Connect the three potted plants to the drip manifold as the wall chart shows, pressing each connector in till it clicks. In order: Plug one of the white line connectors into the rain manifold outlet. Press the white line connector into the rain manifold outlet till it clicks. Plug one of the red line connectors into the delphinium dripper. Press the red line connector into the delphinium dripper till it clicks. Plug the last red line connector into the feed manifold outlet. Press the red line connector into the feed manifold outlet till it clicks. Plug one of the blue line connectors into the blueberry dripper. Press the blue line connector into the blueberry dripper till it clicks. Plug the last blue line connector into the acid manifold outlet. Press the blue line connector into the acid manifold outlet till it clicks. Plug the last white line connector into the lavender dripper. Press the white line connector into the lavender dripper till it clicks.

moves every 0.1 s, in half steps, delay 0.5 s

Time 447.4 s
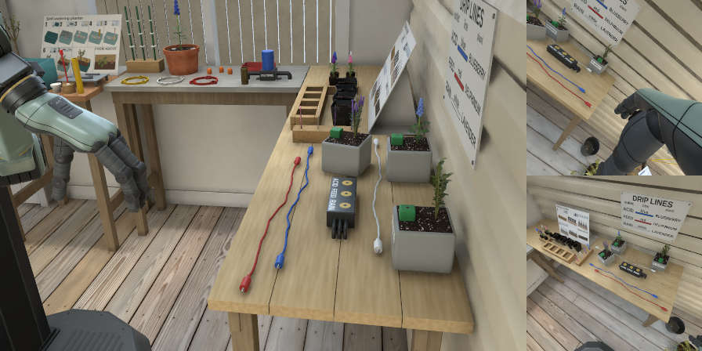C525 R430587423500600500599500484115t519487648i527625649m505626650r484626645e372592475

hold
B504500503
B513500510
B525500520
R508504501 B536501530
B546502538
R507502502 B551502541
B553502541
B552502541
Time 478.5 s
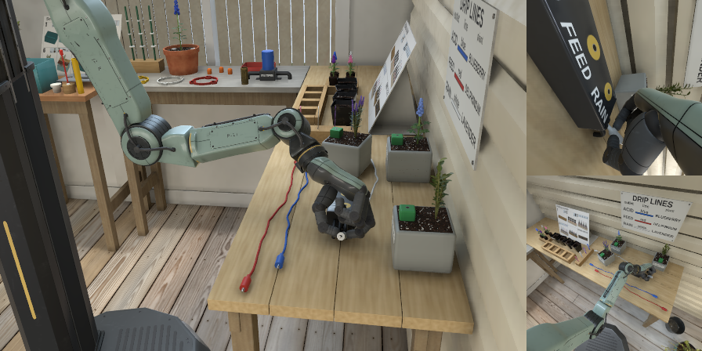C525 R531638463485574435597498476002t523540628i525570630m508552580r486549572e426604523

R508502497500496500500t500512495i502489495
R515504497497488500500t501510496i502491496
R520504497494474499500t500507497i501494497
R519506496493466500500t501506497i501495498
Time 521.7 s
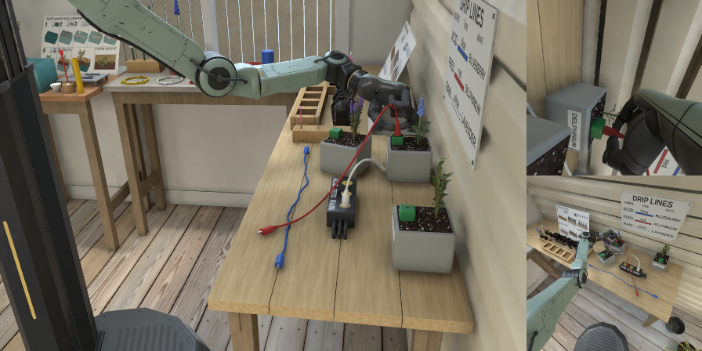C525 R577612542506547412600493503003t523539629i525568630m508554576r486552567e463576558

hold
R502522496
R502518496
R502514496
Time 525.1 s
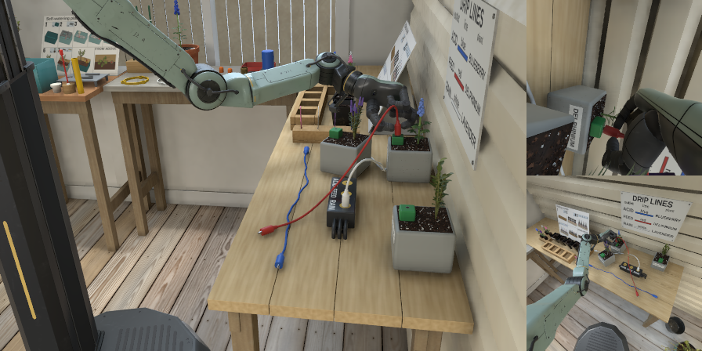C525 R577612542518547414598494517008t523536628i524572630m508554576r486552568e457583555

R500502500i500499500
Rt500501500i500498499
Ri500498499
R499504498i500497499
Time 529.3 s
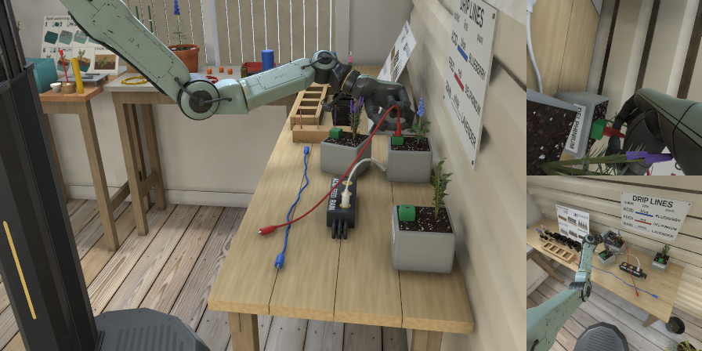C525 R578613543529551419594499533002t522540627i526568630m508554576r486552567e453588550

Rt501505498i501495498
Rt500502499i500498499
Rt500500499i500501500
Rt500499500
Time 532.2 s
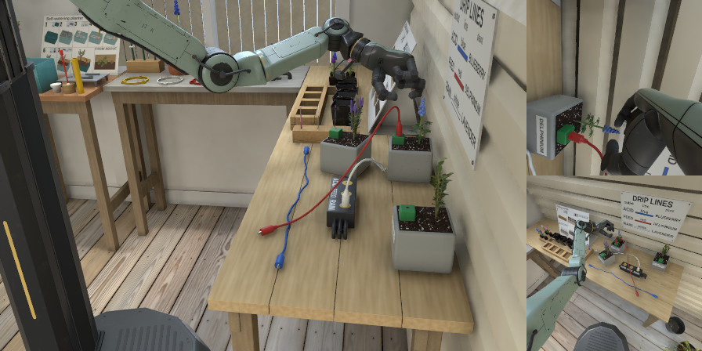C525 R581592549511553416599496511015t522532628i523580631m508551586r486550574e466573560

R414556434503528500500
R413558435503528500500
R413558435504528499500
R413558432504528499500
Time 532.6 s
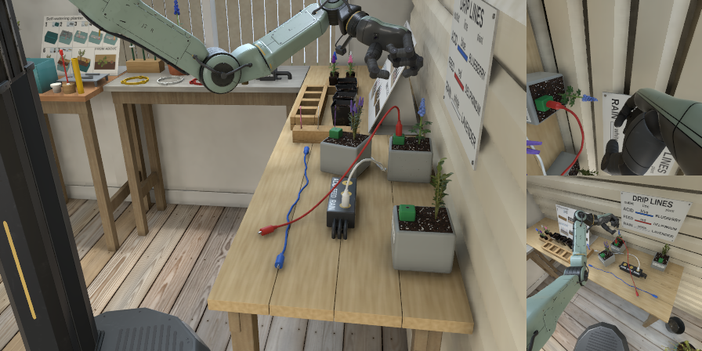C525 R569579536497557418600494492015t522533629i523580631m508552589r486548579e465576556

R413558432503528500500
R414558434503530500500
R414560434504530499500
R414562434506528501500
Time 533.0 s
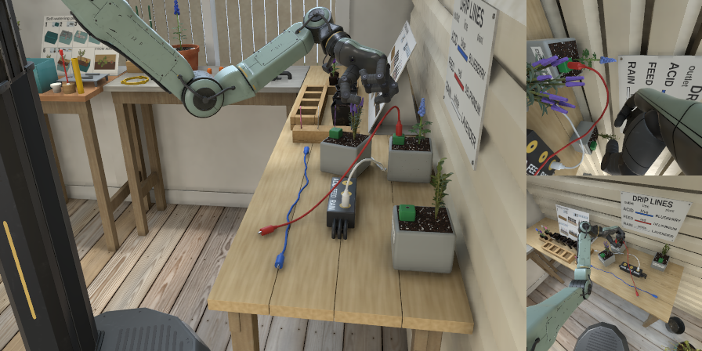C525 R550590521482560422596493473015t522533629i523580631m508552589r486548580e454587549

R416564433504528502500
R419566433503530500500
R423566435504530499500
R432562441506528501500
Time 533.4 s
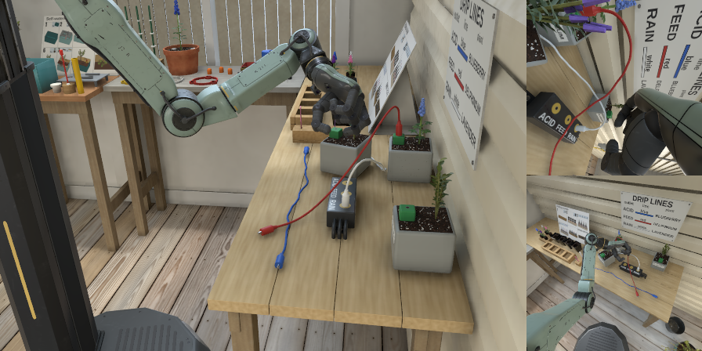C525 R530602507468563430588493453015t522533629i523580631m508552589r486548580e443596542

R439556448504528502500
R448552456503524500500
R460548465503518500500
R472540476500512500500
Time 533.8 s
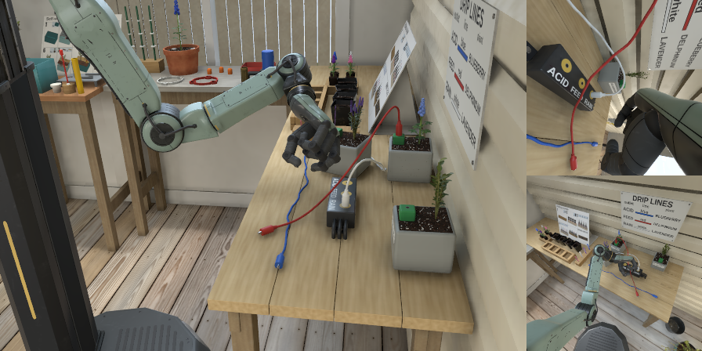C525 R511616493454566441576495435015t522533629i523580631m508552589r486548580e432602535

R481534484500506500500
R490526493
R496516498
R500508500
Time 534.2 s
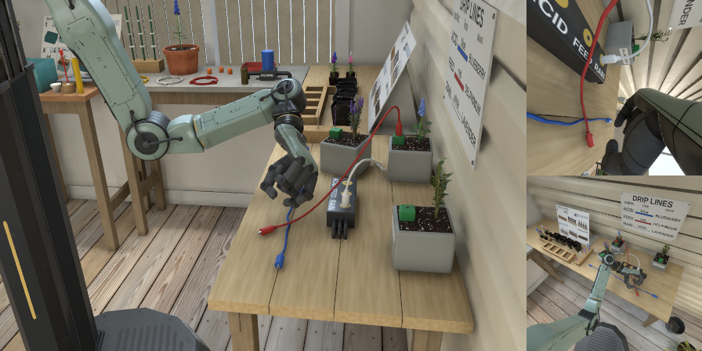C525 R497629482443568454561498421015t522533629i523580631m508552589r486548580e425605531

hold
hold
hold
R498508501
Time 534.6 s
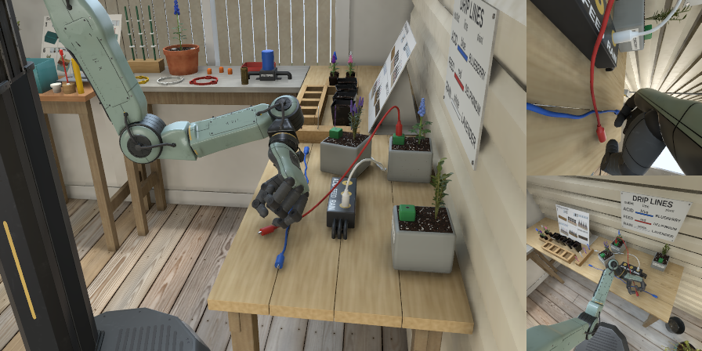C525 R493637478440568458556498417015t522533629i523580631m508552589r486548580e422606529

R498518501500502500500
R498524501
R500522500
R500516500
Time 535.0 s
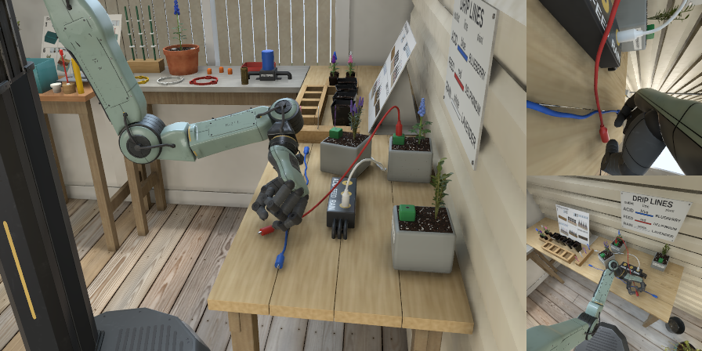C525 R493638478440568458556498417015t522533629i523580631m508552589r486548580e422606529

R498510501
hold
hold
Rt501501500i500498500
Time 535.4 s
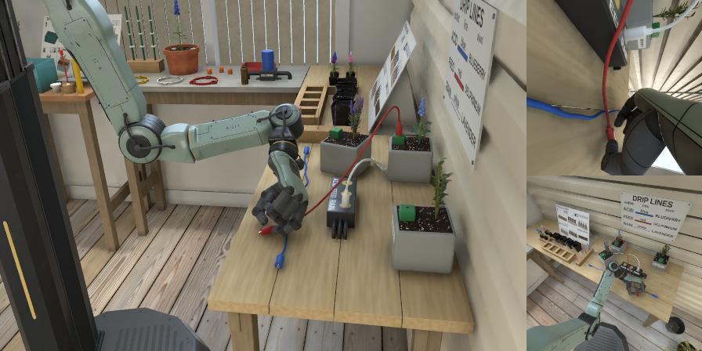C525 R492642479440568458555498417015t522533629i523580631m508552589r486548580e422606529

Rt500505500i500495500
hold
Ri501495500
Ri501495500
Ri501495500
Rt500501500i500495500
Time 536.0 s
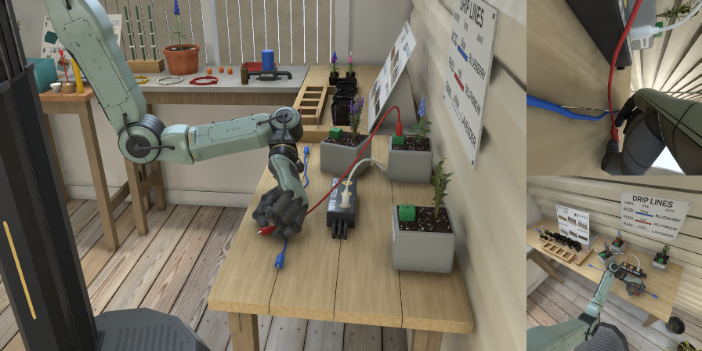C525 R492643479440568458556498417014t522533628i523580631m508552589r486548580e421606529

Rt500502500i500495500
Rt501503500i501495500
Ri501494500
Rt500499500i500499499
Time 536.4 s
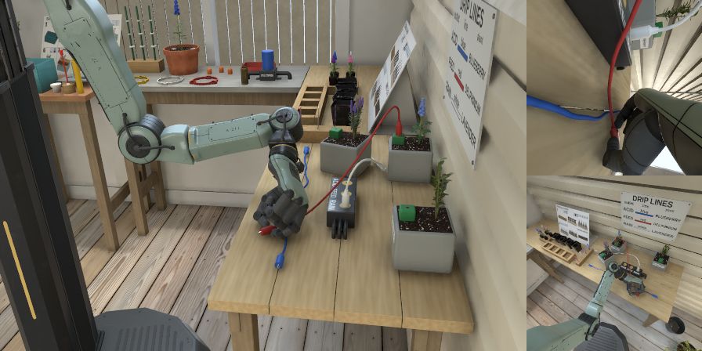C525 R492643479440568458556498417007t522538628i524576631m508552589r486548580e422606529

Rt501503498i501496497m500500499r500500498
Rt501508496i502492495m500500496r500500496
Rt501510495i502490495
R500502500m500500496r500500496
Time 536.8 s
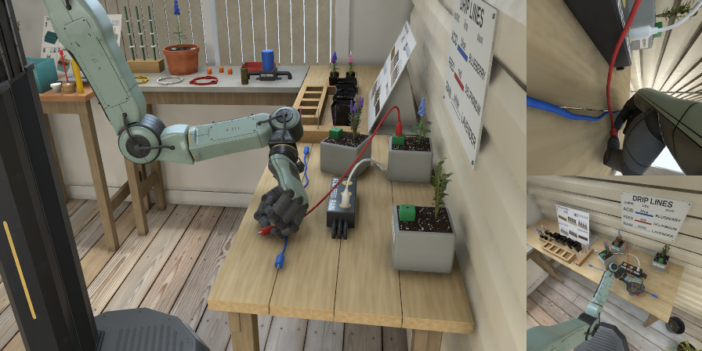C525 R492643479440568458556498417004t522539629i524572631m508552589r486548580e422606529

R500494500t501510496i501490496m500500496r500500497
R498484501m500500496r500500497
R500472500t501508496i501491496m500500496r500501497
R500468500t501505498i501495498m500500496r500501497
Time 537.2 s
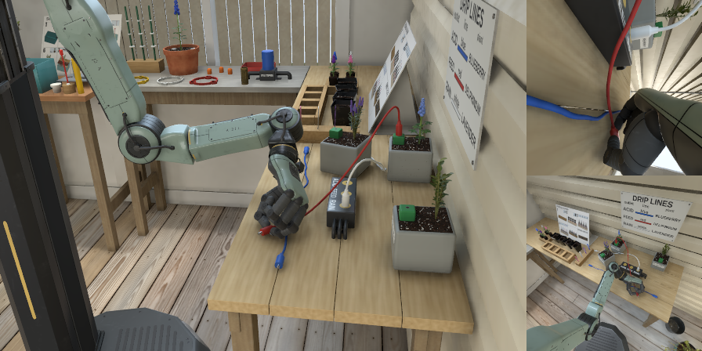C525 R492643479440568458555498417002t522540628i524571630m508552588r486548578e421606529

R500478500t501504498i501496498m500500496r500501497
Rm500500497r500501497
Rm500501497r500501497
Rr500501498
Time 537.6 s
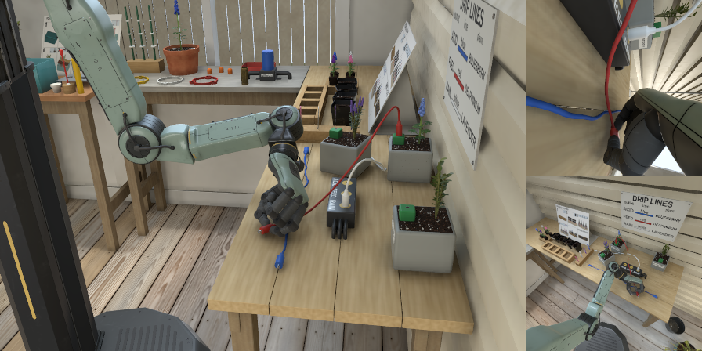C525 R492641479440568458556498417002t522540628i524570630m508553582r486548574e421606529

R500498500
R500494500500500497500i501495498r500502499
R500488500499500491500t501506498i501494498
R498476501499498478500
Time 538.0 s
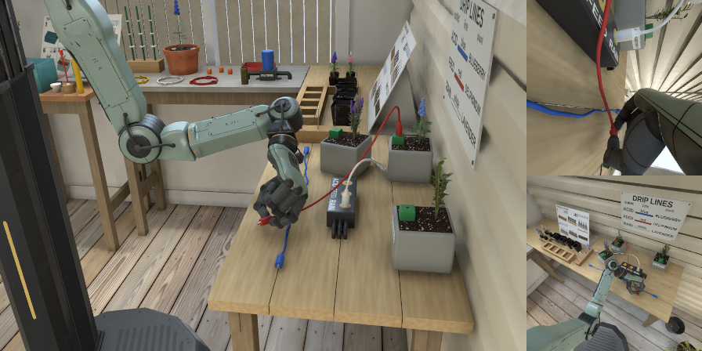C525 R492637479440568458556498417002t522540628i524570630m508553578r486550570e422606529

R498464504501498467500
R499450506502498459500
R499440506503498453500
R502432506505500452500
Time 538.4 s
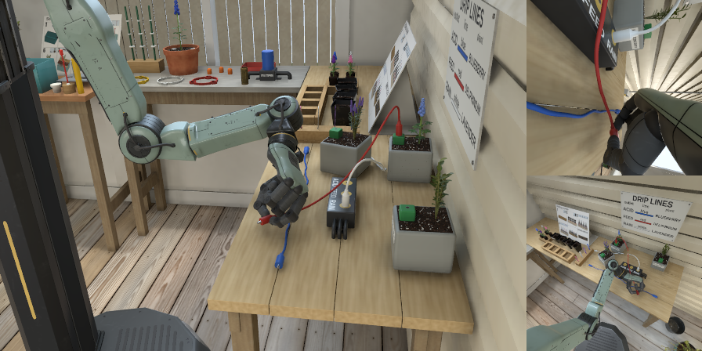C525 R492636479441569458556497417003t522540628i525570630m508554576r486552567e422606529

R504426505507504455500t501507497i501494497
R505424506508506457500t501506497i501495497
R505424506511506457500t501507497i501494497
R508426507512508459500t501509496i501492496
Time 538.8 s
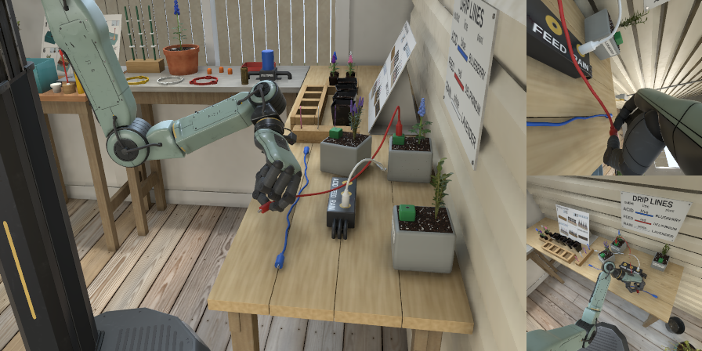C525 R493628480463583458554483418003t522540629i525570631m508554576r486552567e414608530

R510426507512512459500t501508497i501493497
R517428510513516461500t501506497i501495497m500501500
R525434514514516465500t501507497i501494497
R536440518514518465500t501506497i501495497
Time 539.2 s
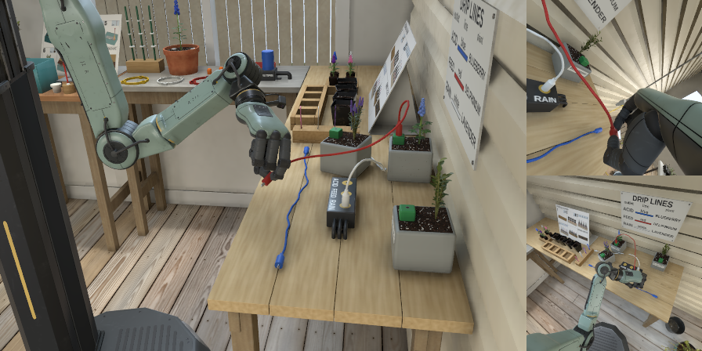C525 R495612481493593464544471415003t522540629i525570631m508554576r486552567e408609530

R544450523514522465500
R553464525515524467500t501507497i501494497
R561478530515526467500t501508497i501493497
R564492530514528468500t501509496i501492496
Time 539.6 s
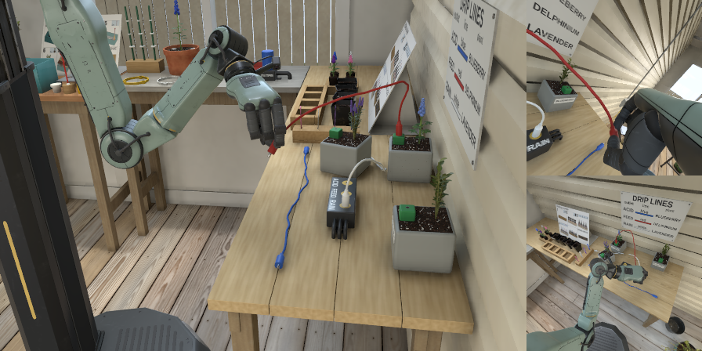C525 R499595484519594473525469408003t522540629i525570631m508554576r486552567e411608529

R565504532513530471500t501510495i501490495
R564518530513534471500t502512495i502489495
R560532528512536472500t502513494i502488494
R550548525508534474500
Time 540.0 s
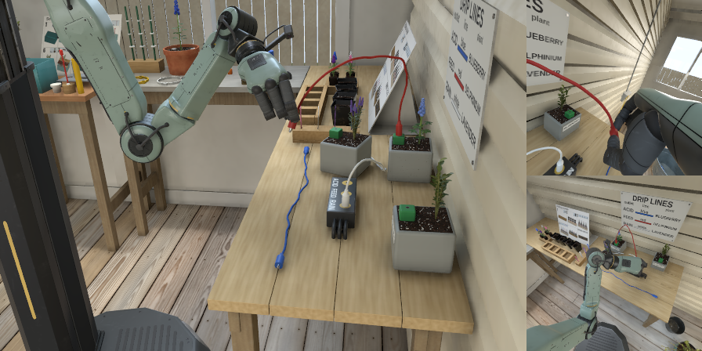C525 R511586489540589478501476403003t522540628i525570631m508554576r486552567e422606530

R544558523506532478500
R532566516507524485500
R523570511504514492500
R518570507502506496500
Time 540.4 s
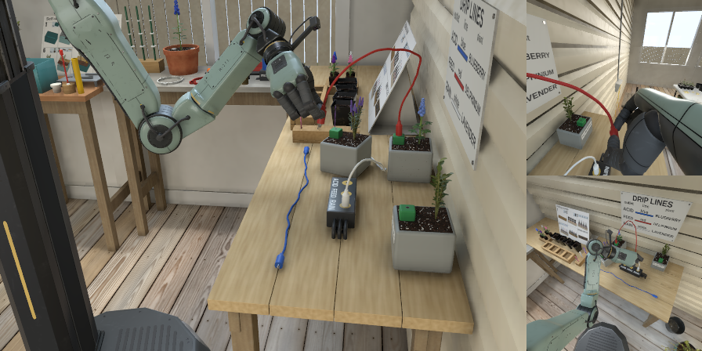C525 R526587496554580474473488405003t522540629i524570631m508554576r486552567e432602534

R514566505
R511560505
R508554504
R505546504
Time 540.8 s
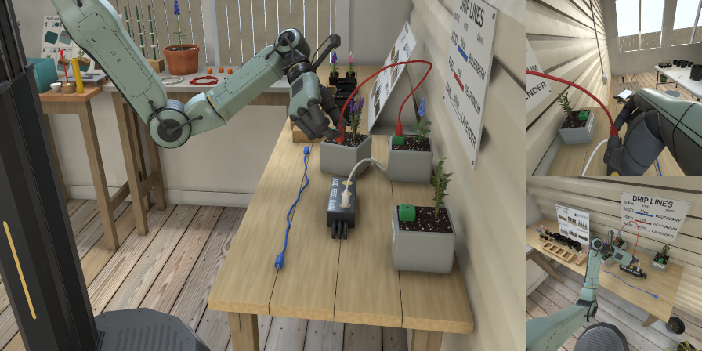C525 R535601500558574466452497412003t522540629i524570631m508554576r486552567e437600537

R504540502t502511495i502490495
R504530502t502510495i502491495
R501522502t501506497i501495497
R501516502
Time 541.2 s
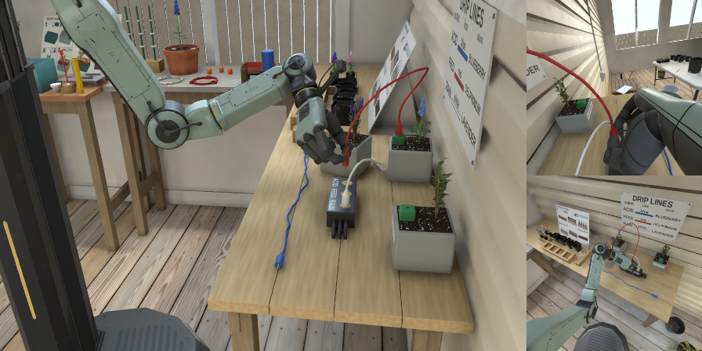C525 R538615501558573465450498413003t522540629i524570631m508554576r486552567e436600537

R500510500
hold
hold
hold
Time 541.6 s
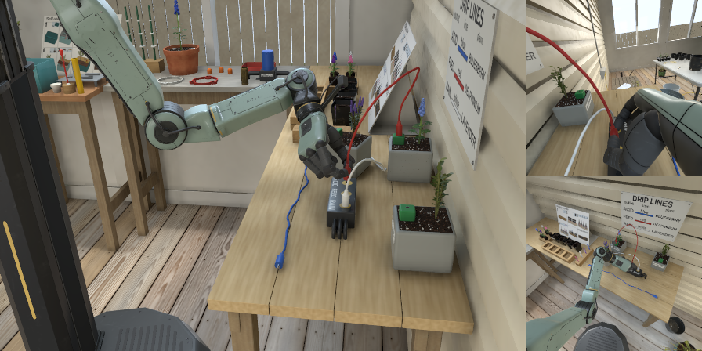C525 R539623501558573465450498413003t522540629i524570631m508554576r486552567e435601537

hold
R500508500499500498500
R498514501
R498514501499500498500
